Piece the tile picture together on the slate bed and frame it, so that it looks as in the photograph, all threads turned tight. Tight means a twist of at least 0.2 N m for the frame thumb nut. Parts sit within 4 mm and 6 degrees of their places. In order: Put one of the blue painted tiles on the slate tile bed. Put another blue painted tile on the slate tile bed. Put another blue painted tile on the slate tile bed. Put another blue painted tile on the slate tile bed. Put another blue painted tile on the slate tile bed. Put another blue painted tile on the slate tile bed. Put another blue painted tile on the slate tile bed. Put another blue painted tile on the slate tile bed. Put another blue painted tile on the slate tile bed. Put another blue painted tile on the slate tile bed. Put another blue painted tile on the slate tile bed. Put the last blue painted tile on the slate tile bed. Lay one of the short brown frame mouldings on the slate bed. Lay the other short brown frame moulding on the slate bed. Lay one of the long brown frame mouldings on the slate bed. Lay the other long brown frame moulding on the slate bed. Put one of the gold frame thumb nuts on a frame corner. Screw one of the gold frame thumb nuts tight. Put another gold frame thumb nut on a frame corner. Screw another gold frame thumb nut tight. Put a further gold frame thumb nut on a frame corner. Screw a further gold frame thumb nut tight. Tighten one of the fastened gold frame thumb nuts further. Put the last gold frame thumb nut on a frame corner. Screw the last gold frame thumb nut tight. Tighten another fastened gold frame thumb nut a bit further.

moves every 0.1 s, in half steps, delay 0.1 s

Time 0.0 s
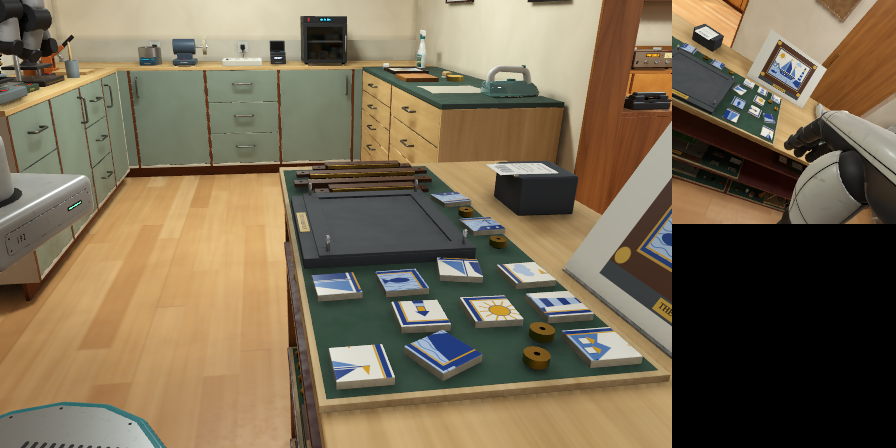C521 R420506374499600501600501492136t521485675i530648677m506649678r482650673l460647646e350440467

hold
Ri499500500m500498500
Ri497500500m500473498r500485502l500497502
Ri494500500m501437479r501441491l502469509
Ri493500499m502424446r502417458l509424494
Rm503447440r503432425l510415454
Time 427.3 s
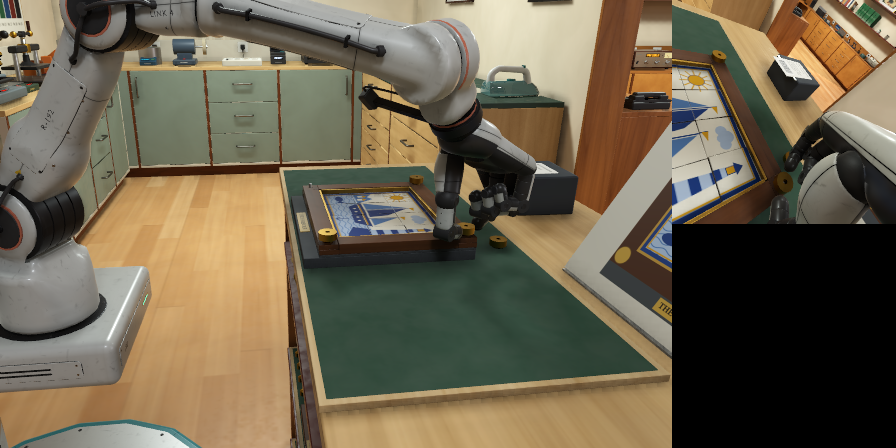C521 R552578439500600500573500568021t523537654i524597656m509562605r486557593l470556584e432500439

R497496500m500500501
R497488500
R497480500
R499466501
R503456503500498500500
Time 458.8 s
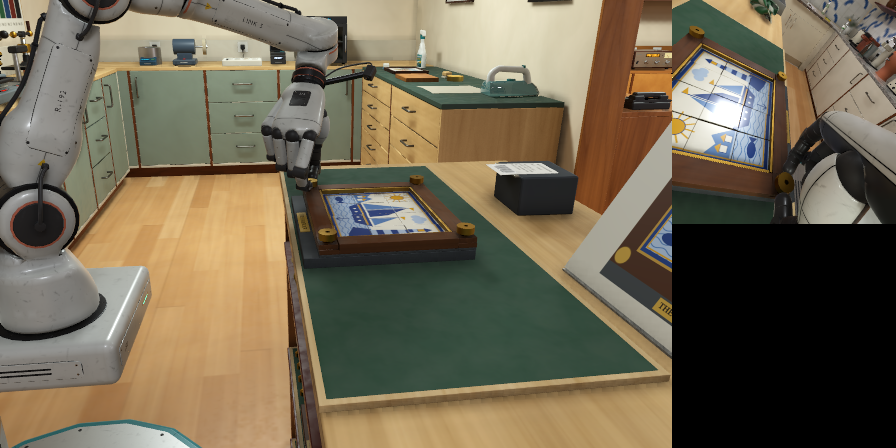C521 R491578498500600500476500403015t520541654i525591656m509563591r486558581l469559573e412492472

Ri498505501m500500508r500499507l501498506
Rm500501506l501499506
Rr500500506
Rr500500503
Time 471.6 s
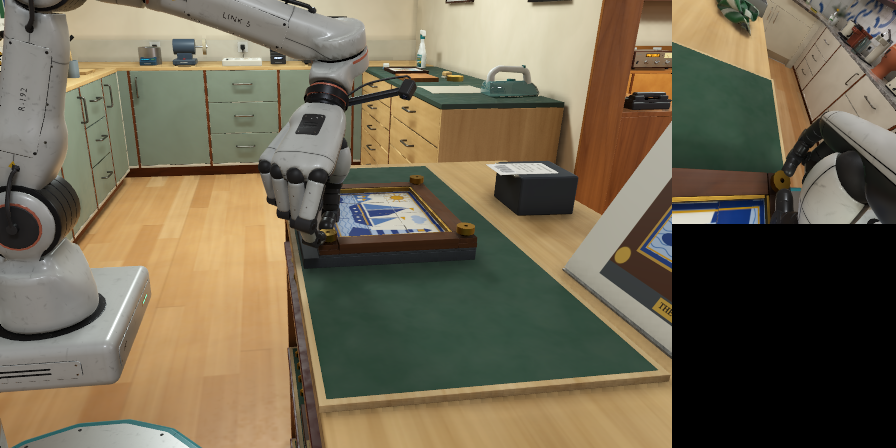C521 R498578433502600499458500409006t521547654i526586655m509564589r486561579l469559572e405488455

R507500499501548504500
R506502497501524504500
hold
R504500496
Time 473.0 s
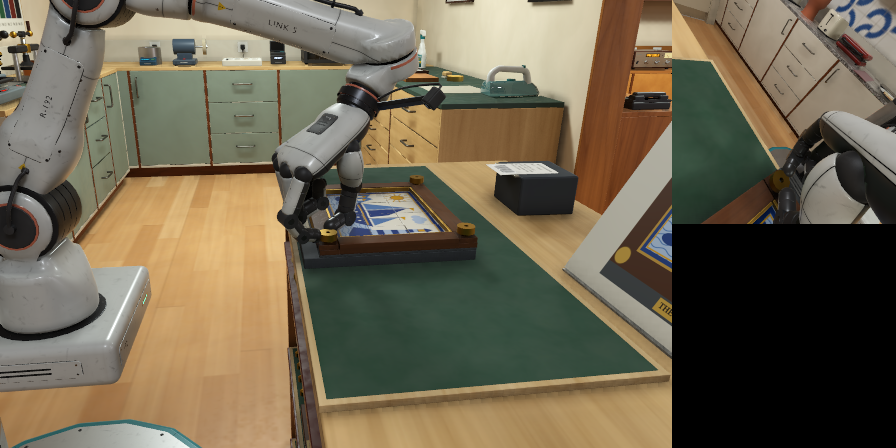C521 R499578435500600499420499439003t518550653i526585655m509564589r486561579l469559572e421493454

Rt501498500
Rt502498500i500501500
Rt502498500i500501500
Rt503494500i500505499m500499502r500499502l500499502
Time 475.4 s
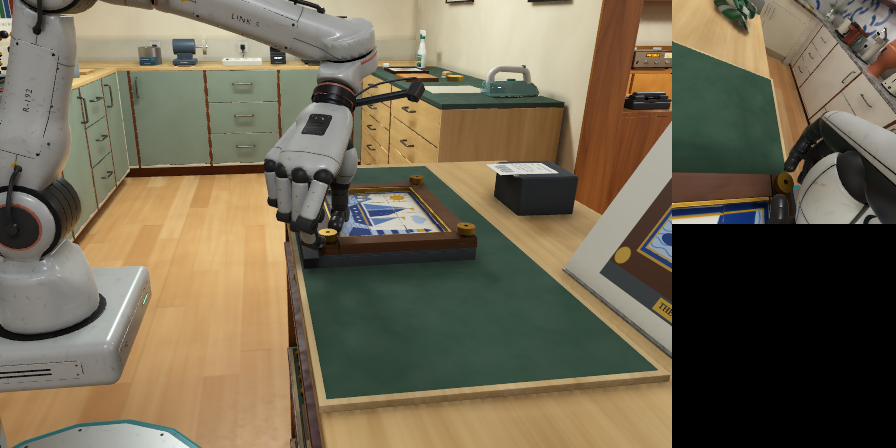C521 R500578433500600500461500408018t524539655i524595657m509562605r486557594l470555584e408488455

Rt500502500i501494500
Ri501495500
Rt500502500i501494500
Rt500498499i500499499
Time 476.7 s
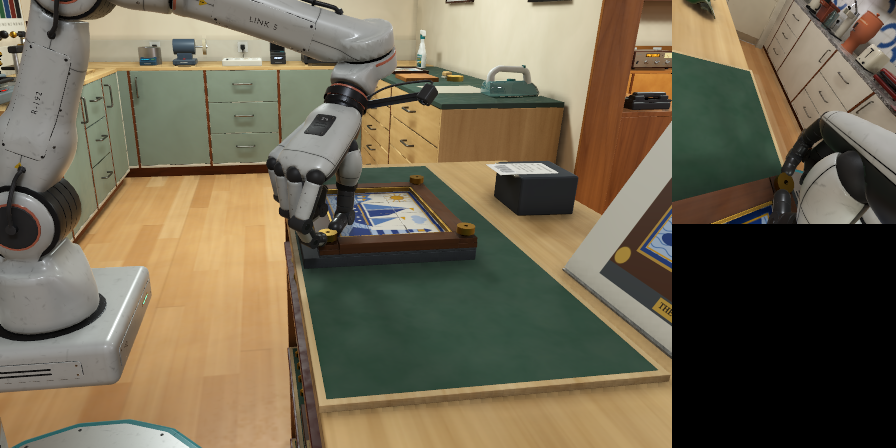C521 R500578433500600500440500420007t523545654i526586656m509562596r486557586l470557577e415490455

R500498500500522500500m500500496r499501496l500501497
hold
R499498501503502500500m500502498r499502498l500501498
hold
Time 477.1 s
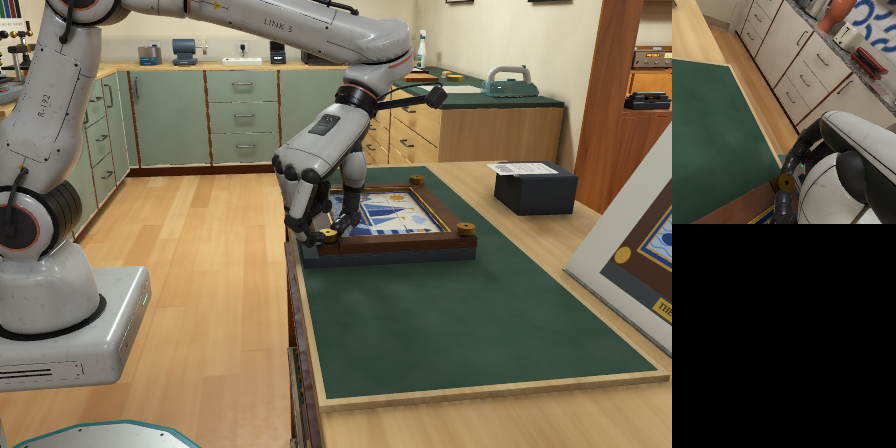C521 R500578433500600500428500431007t521545654i527586656m509562591r486559581l469559573e419492454

R499498501500502500500
Rt507515493m500501499r500502499
Rt505512495i501488494r500501499
Rt502504499i500496499
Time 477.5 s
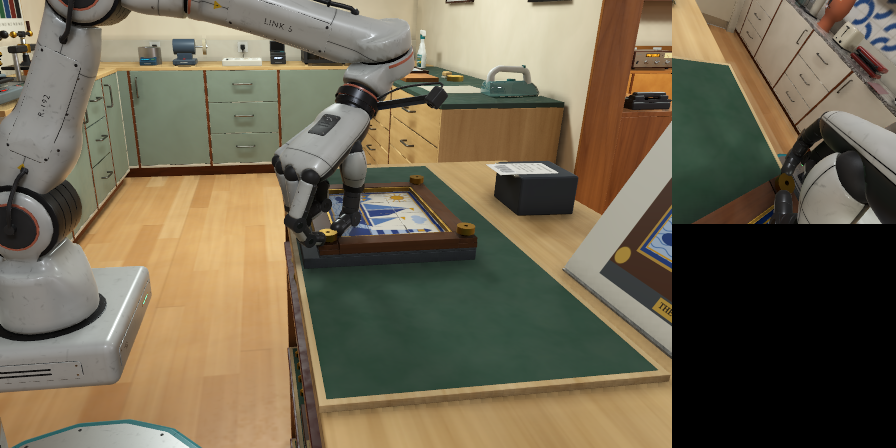C521 R500578433500600500428500431010t521545654i526587657m509564589r486561579l469560572e420492454

Rt500499500i501500500m500499501r500499500
Rt500499500i500501500
Rt500498500i500501500
Rt500498500i499502500
Rt500494500i499506499m500500502r500499502l500499502
Rt501494500i498509499m500499508r500496504l500499504
Rt502496500m500500508r500498508l500498504
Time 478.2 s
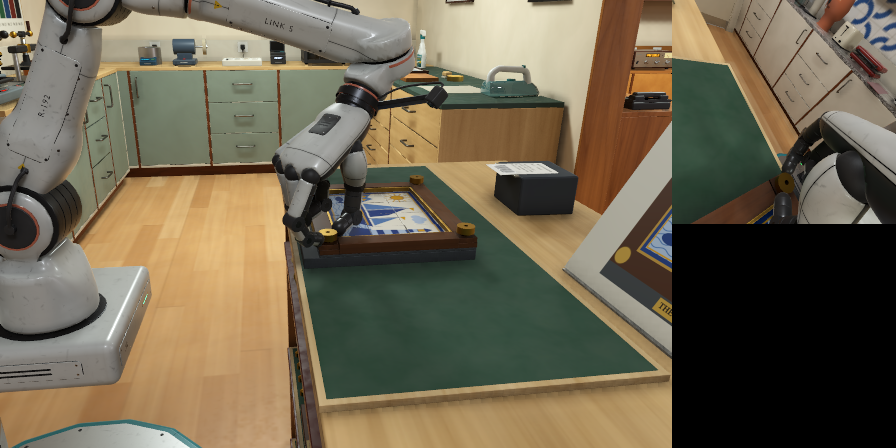C521 R500578433500600500427500431015t521541654i526590657m509563590r486560580l469559572e420492454

Ri498503500m500500509l501497507
Rt502499500m500499507r500500505l501499505
Rm500499506r500500503l500501504
Ri500499500r500500503l501500502
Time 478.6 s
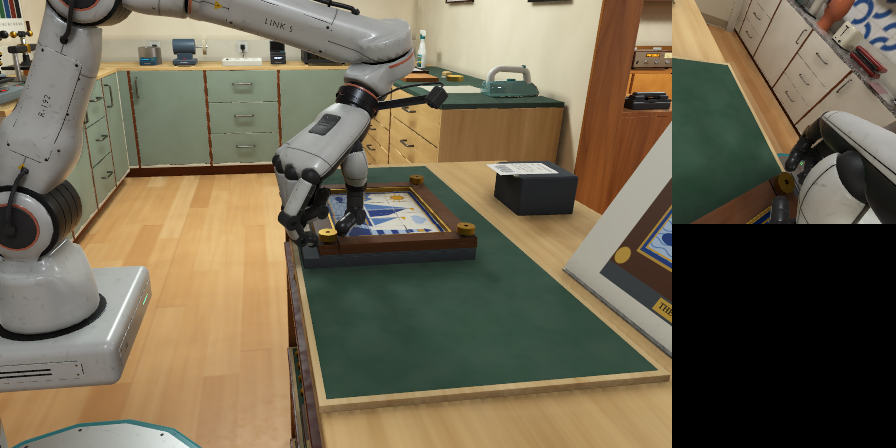C521 R500578433500600500427500431022t523537654i524597656m509562602r486557588l469556580e420492454

Rr500500503l500500502
Rm500500501r500500503l500500502
Rr500500503l500500502
R499490499l501499501
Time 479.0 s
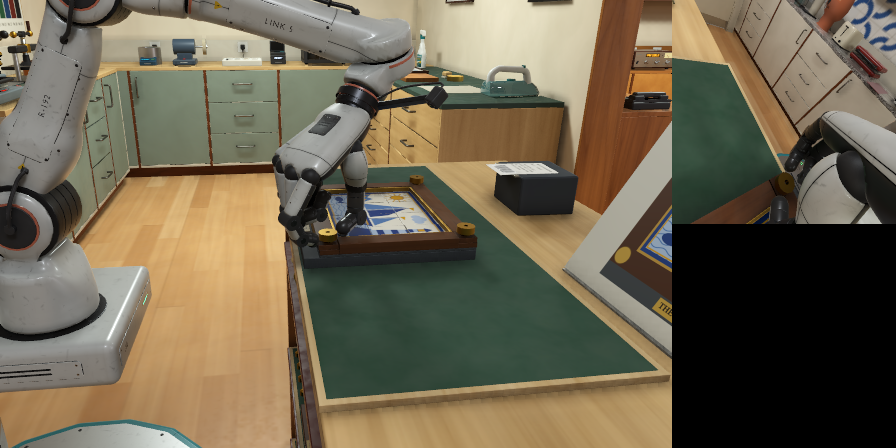C521 R500578433500600500427500431022t524536654i524597656m509562605r486557593l469557583e420492454

R499480499l501499501
R497466500l501499501
R497454503500498500500t500497500i500503500
R492442521500494500500t498492507i498506505
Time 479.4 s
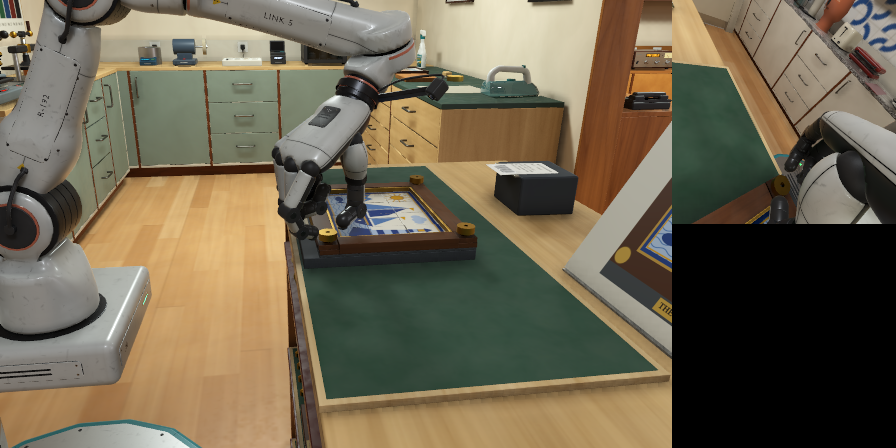C521 R500574433500600500427500431022t524536654i524597656m509562605r486557594l470556584e419492454

R488432542500488500500t495489515i497513517
R482418562500482500500t498486520i498515520
R477412577500478500500t502485514i500512513
R473422593499474501500t502485506i501512504
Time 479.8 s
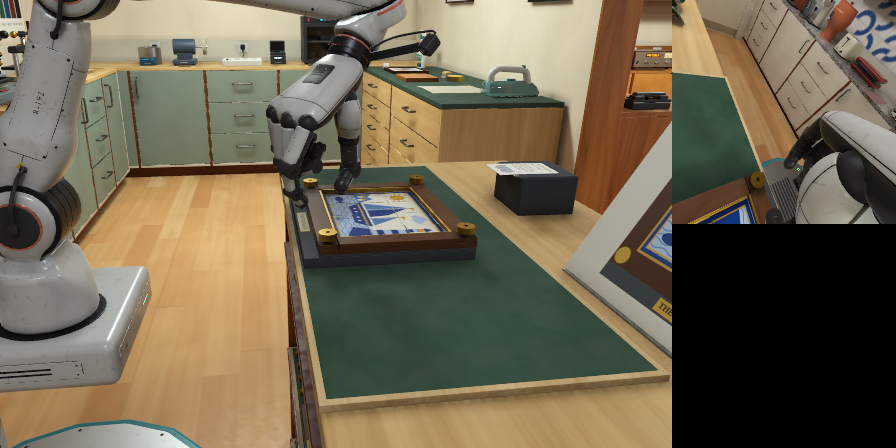C521 R498559441500600500433500425042t520524670i521611673m509562605r486557594l470555585e414490456

R471440605500472503500t500490501i500512501
R469462615501468501500t502493500
R468480620501466501500t502495500
R465490622501466501500t499497500
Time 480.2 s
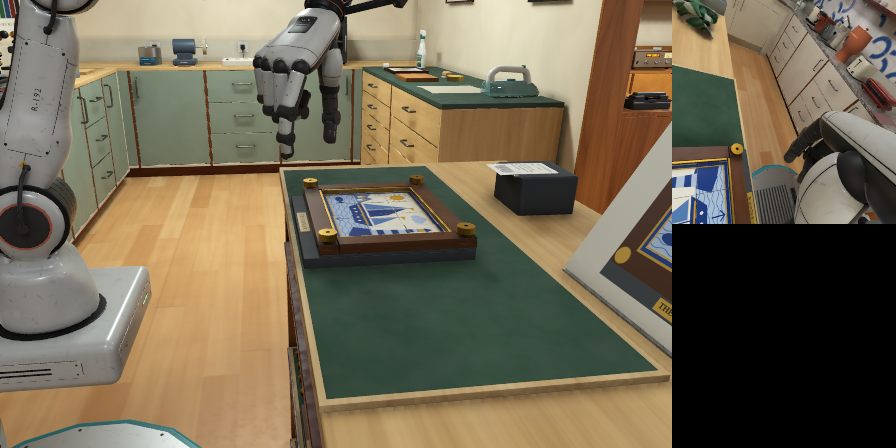C521 R492545463501600499451500413064t522509676i521626678m509562605r486557594l470555585e407488460

R466496624501466501500
R466500624503464500500
R465502622503464500500
R465502622503466500500
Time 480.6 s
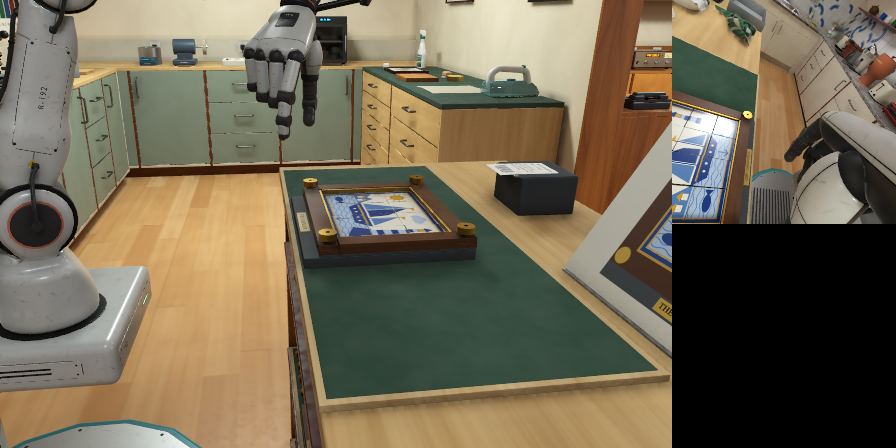C521 R485545494500600499478499402067t522506676i521627678m509562605r486557594l470555585e404488467

R466506621504466502500
R469510612504468502500
R471512603503470500500
R477510580503476500500
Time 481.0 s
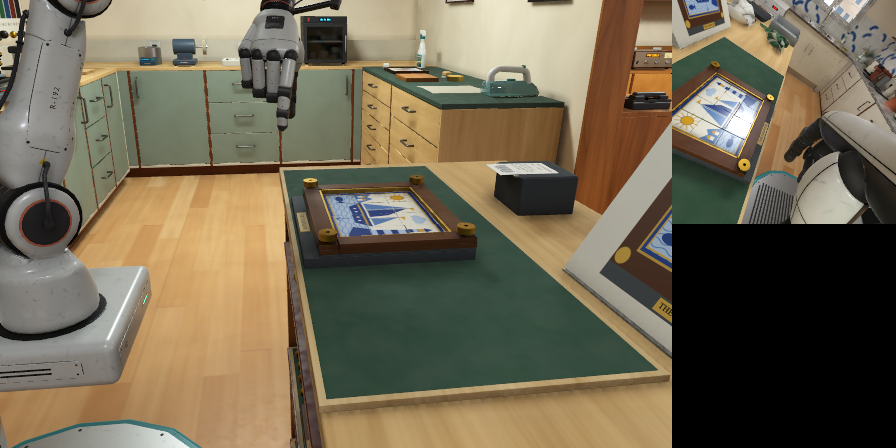C521 R478546519500600499503499400067t522506676i521627678m509562605r486557594l470555585e405491476

R483506555503484500500
R492502527
hold
hold
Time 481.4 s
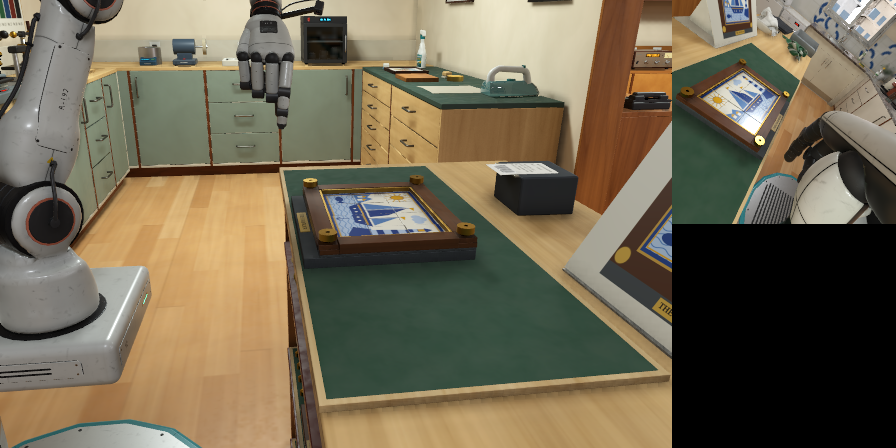C521 R476548529500600498512498401067t522506676i521627678m509562605r486557594l470555585e405492479

R499498496503498500500
hold
R499498499
hold
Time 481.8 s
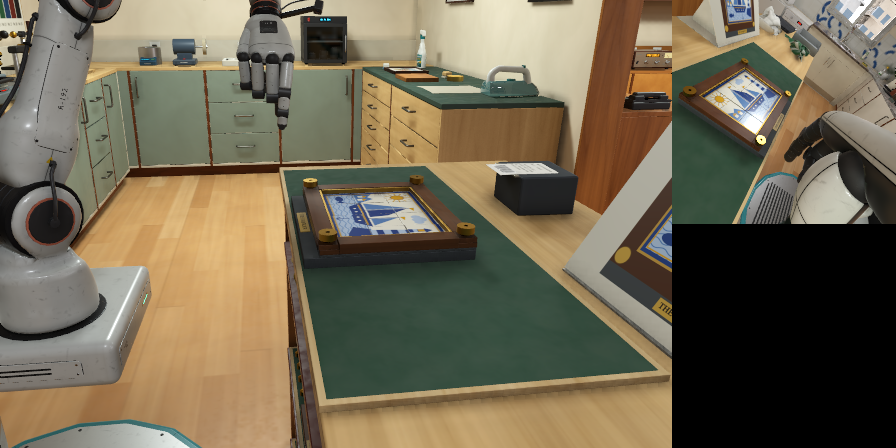C521 R476548529500600500513500401067t522506676i521627678m509562605r486557594l470555585e405491479

hold
hold
hold
hold
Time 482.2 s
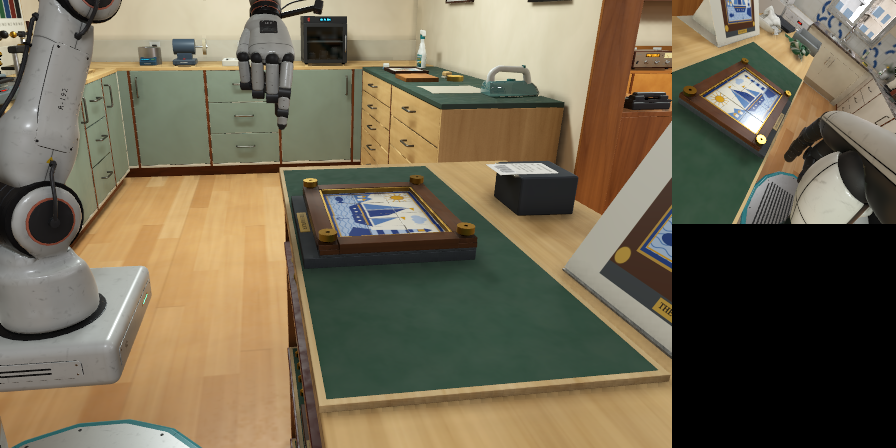C521 R476548529500600500513500401067t522506676i521627678m509562605r486557594l470555585e405492479

hold
hold
hold
hold
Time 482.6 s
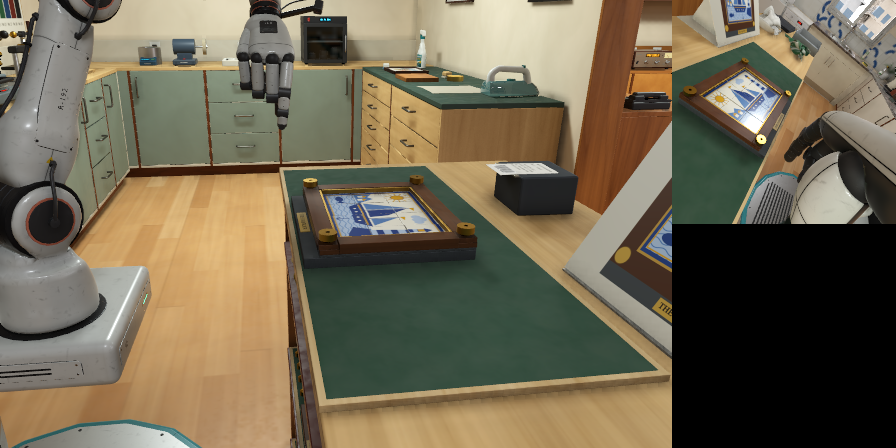C521 R476548529500600500513500401067t522506676i521627678m509562605r486557594l470555585e405492479

done
